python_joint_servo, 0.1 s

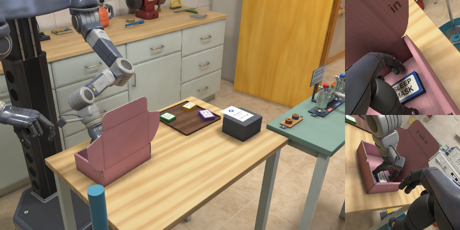R joints 82 45 -56 104 84 -87 -42, 438 -302 163, 18 19 -97, 67 70 26, 57, tips 15 10 124, 24 83 125, 6 82 125, -10 40 66, -21 39 60. L joints -15 59 -67 59 18 -75 68, 544 -146 25, 0 0 -100, -100 7 0, 79, tips 15 0 124, 24 -94 126, 7 -94 126, -10 -41 64, -21 -39 59. Torso joints 558. Base. Camera 1305 -756 741, -53 70 -48, 79 61 1
right.servo_j([1.431, 0.779, -0.976, 1.816, 1.459, -1.521, -0.732])
right.gripper.move(0.057)
right.move_thumb(0.015, 0.010, 0.124)
right.move_index(0.024, 0.083, 0.125)
right.move_middle(0.006, 0.082, 0.125)
right.move_ring(-0.010, 0.040, 0.066)
right.move_little(-0.021, 0.039, 0.060)
left.servo_j([-0.266, 1.025, -1.175, 1.027, 0.314, -1.307, 1.186])
left.gripper.move(0.079)
left.move_thumb(0.015, 0.000, 0.124)
left.move_index(0.024, -0.094, 0.126)
left.move_middle(0.007, -0.094, 0.126)
left.move_ring(-0.010, -0.041, 0.064)
left.move_little(-0.021, -0.039, 0.059)
torso.move(0.558)
base.move(0.000, 0.000, 0.000)

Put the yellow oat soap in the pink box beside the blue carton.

right.move_index(0.024, 0.084, 0.125)
right.move_middle(0.007, 0.083, 0.125)
right.move_ring(-0.010, 0.040, 0.067)
left.servo_j([-0.262, 1.042, -1.162, 1.052, 0.324, -1.340, 1.174])
left.move_middle(0.006, -0.094, 0.125)
left.move_ring(-0.010, -0.041, 0.066)
